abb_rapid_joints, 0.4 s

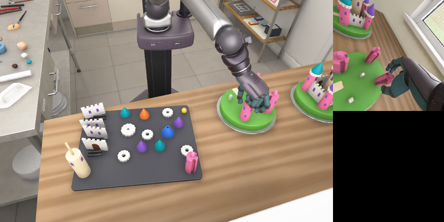R joints -3 42 26 75 1 33 -34, 640 272 108, 2 -1 -100, 64 77 0, 46, tips 15 16 124, 24 77 125, 6 77 125, -10 40 65, -21 40 58. Torso joints 657. Camera 1131 -51 678, -65 5 -76, 9 100 -1
MoveAbsJ [-2.7,42.3,26.5,74.8,1.3,32.9,-33.7], vmax, fine, tool0;
g_MoveTo 45.6;
Set_thumb [14.6,16.5,124.1];
Set_index [23.7,77.2,125.0];
Set_middle [6.0,76.9,125.0];
Set_ring [-9.6,39.8,64.5];
Set_little [-21.4,39.7,57.6];
Set_torso [657.1];

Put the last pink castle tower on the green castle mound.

MoveAbsJ [-3.9,39.3,24.5,72.7,1.2,36.5,-29.6], vmax, fine, tool0;
Set_thumb [14.6,16.6,124.2];
Set_index [23.7,77.6,125.0];
Set_middle [6.0,77.7,125.0];
Set_ring [-9.6,39.6,65.9];
Set_little [-21.2,39.5,59.1];
